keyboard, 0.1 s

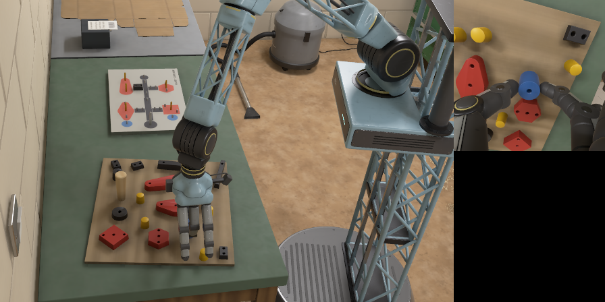R -4 1107 1121, 0 100 0, 22 0 -97, 30, tips 0 -28 176, 30 111 167, 0 26 178, -30 112 167. Base. Camera 2031, 5 61 79, 100 -9 0

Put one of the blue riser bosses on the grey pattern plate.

> a11 r6 w22 x15
